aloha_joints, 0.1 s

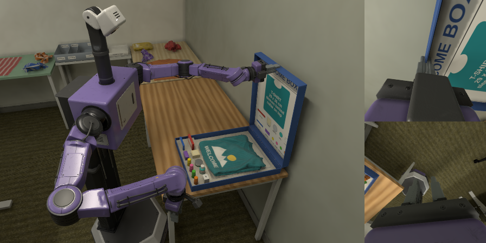R joints 54 76 115 117 46 102 14, 431 -334 202, 0 0 -100, -11 -99 0, 30. L joints 85 37 105 74 -29 73 151, 788 319 561, 89 44 11, 10 5 -99, 4. Torso joints 817. Base. Camera 569 -861 1056, -17 79 -59, 98 21 0
[1.490, 0.644, 1.834, 1.295, -0.504, 1.269, 2.637, 0.04, 0.943, 1.332, 2.012, 2.037, 0.810, 1.788, 0.236, 0.32, 0.817, 0.000, 0.000, 0.000]

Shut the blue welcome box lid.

[1.465, 0.710, 1.808, 1.454, -0.608, 1.368, 2.657, 0.05, 0.942, 1.334, 2.012, 2.039, 0.811, 1.785, 0.238, 0.32, 0.818, 0.000, 0.000, 0.000]
